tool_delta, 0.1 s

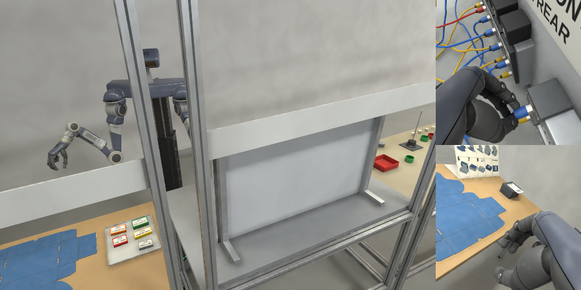R -910 815 1326, 6 94 -32, -63 -21 -75, 28, tips 15 25 124, 24 68 125, 6 68 125, -10 40 66, -21 39 59. L 137 887 1166, -5 89 -45, -89 -24 -38, 3, tips 12 -35 124, 24 -55 126, 5 -52 125, -10 -43 56, -22 -42 51. Base. Camera 1917, -2 48 88, 100 5 0

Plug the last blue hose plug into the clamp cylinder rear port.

R499500500500500500499t500500500i500500500m500500500r500500500l500500500 L497501501500499500499t503502499i501492499m501490499r500502506l501502505 B500500500
